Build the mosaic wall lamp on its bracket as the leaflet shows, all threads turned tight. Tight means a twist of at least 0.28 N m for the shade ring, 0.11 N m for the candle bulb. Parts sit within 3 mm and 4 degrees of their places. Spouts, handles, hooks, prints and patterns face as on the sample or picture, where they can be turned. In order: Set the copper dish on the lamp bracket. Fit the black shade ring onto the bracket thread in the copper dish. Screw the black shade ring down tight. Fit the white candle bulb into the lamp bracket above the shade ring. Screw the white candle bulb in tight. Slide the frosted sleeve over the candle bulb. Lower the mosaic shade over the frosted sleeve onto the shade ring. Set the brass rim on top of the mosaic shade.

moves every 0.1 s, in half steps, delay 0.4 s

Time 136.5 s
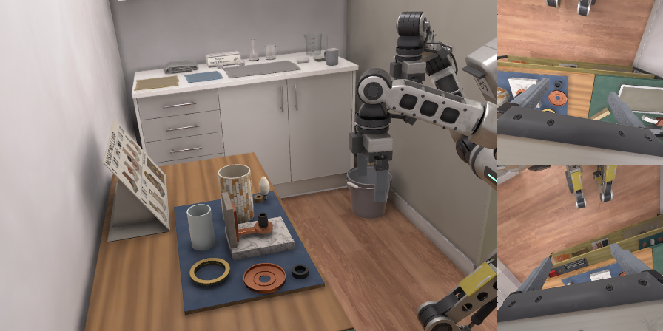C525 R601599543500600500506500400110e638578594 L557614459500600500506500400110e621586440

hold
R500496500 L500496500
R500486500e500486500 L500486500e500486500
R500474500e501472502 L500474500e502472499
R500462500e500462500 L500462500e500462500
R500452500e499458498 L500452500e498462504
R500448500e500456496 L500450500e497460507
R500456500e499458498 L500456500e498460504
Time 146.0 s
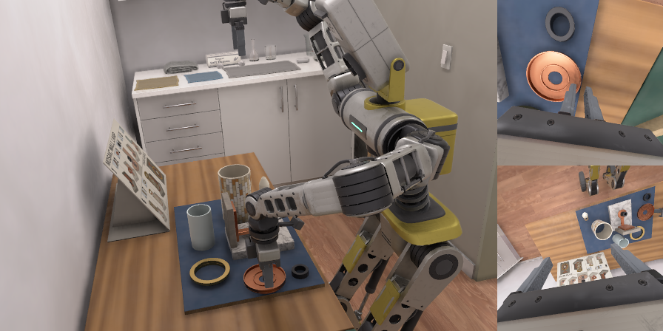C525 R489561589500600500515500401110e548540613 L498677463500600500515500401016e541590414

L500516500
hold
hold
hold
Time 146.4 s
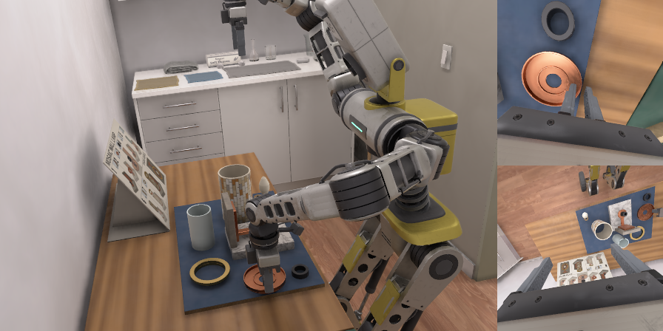C525 R489561589500600500515500401110e548540613 L499682463500600500515500401016e539593415

L500500500500500500484
hold
hold
hold
L500490500
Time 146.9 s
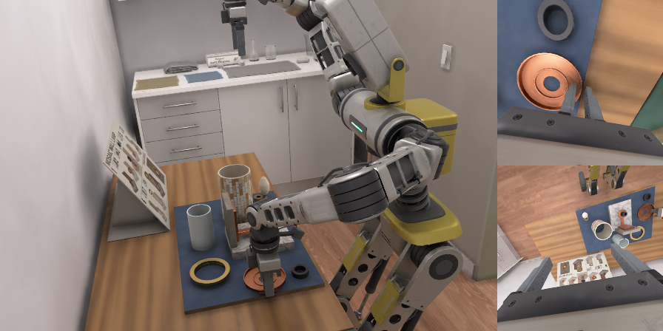C525 R489561589500600500515500401110e548540613 L498683463500600500515500401013e539593415

L500470500
L505444511
L514416527
L527412547
L540428569e494456518
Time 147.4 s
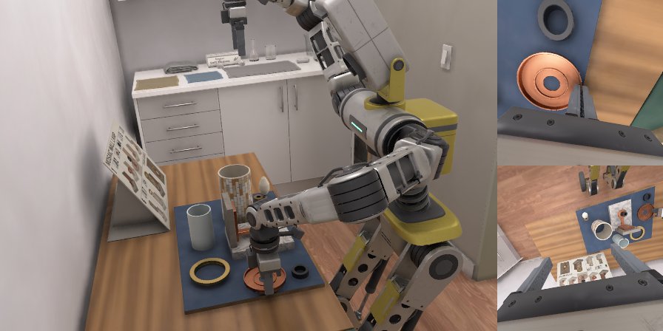C525 R489561589500600500515500401110e548540613 L499682463500600499515499401003e540592415

L540448588e474460535
L529456600e458464554
L507460602e449470569
L480462601e447476578
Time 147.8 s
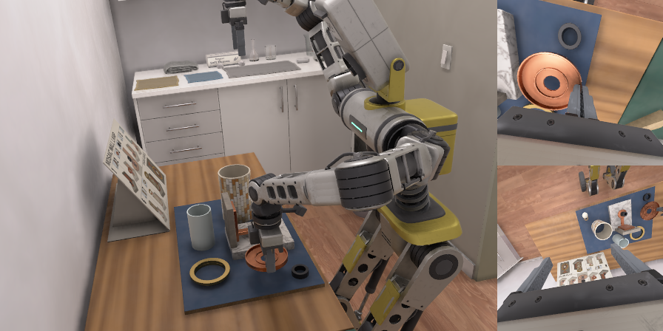C525 R489561589500600500515500401110e548540613 L504664472500600499515499401003e541584416

L465476595e448490579
L461500585e452506574
L469520559e464518555
L483530529e480516529
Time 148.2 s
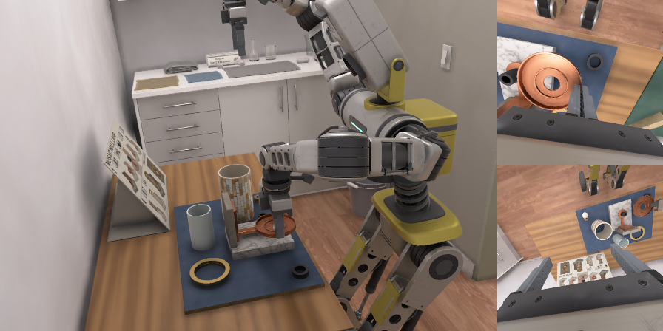C525 R489561589500600500515500401110e548540613 L507657491500600499515499401003e531577431

L494526509
hold
hold
hold
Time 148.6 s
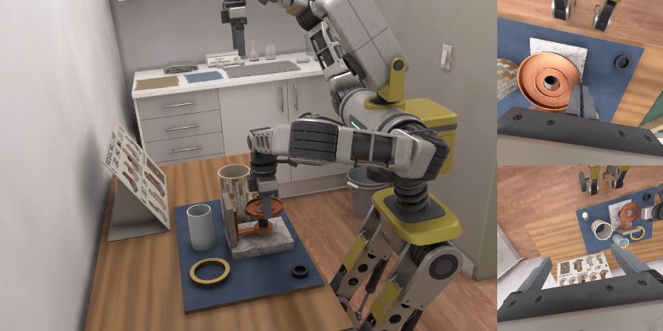C525 R489561589500600500515500401110e548540613 L500659507501600499515499401003e523579443

L502508499
L500518500503500501500
L500524500
L500524500
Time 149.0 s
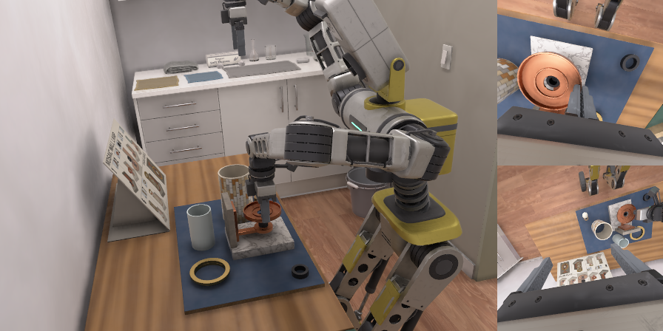C525 R489561589500600500515500401110e548540613 L500660507500600499515499401003e522580444

L501526502
L500526500
L500522500
L500518500
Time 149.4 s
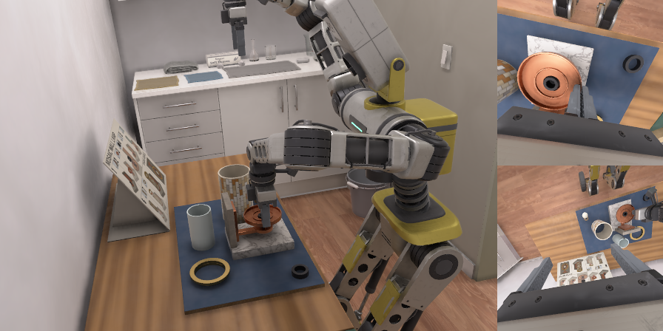C525 R489561589500600500515500401110e548540613 L500665507500600500515500401003e521583444

L500510500
hold
hold
L500500500500500500513
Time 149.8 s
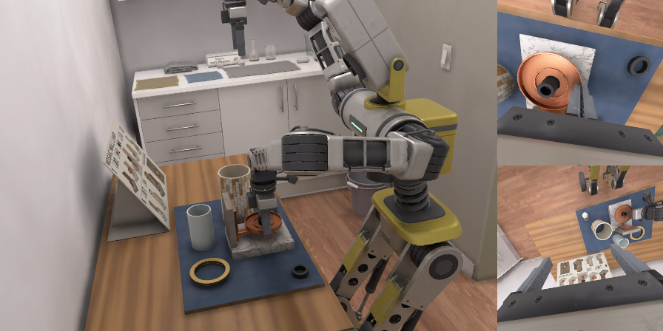C525 R489561589500600500515500401110e548540613 L500671507500600500515500401003e520586444

hold
hold
hold
L500498500
L500488500500498500500
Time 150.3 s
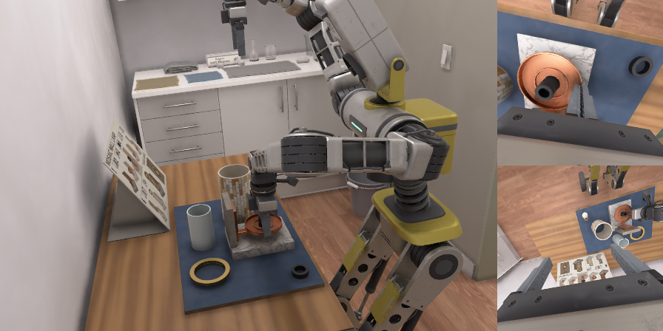C525 R489561589500600500515500401110e548540613 L500671507500600500515500401016e520586444

L502476496500492500500
L514474482500480500500
L528478462500470500500
L544482438500466500500e540472443
L557484420500468500500e555472426
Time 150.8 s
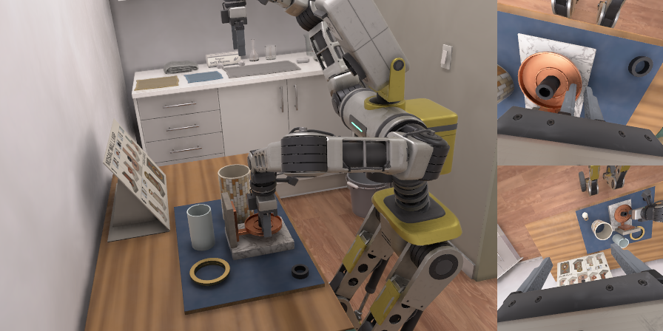C525 R489561589500600500515500401110e548540613 L500668507500600500517500402016e521585444

L563486412500468500500e566482417
L561490413499468498500e570492419
L548498433499468498500e557498441
L532504457499470498500
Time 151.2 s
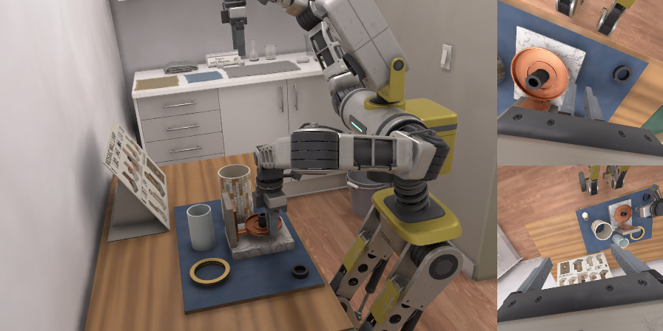C525 R489561589500600500515500401110e548540613 L509664494499600500540501408016e529579432

L516508476499478498500
L505510490499488498500
hold
hold
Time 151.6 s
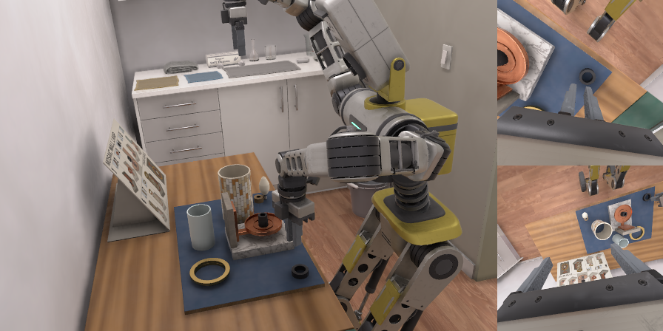C525 R489561589500600500515500401110e548540613 L518663481500600500558501419016e541578418

hold
L500512500500500500540
L500524500500500500540
L498534501500500500537
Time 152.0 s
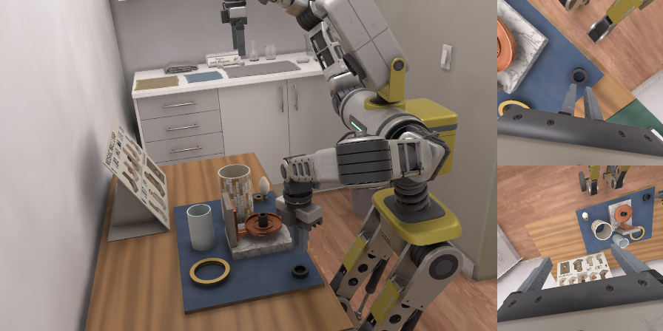C525 R489561589500600500515500401110e548540613 L520664479500600500564500423016e542579417

L499538503
L499538503e485528502
L498538501e489538497
L498540501e488538500
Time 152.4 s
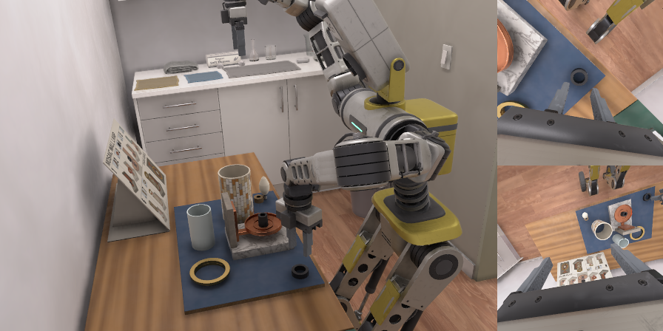C525 R489561589500600500515500401110e548540613 L520669479500600500564500423062e540581418

L500540500
L500534500
L501526502
L501514502
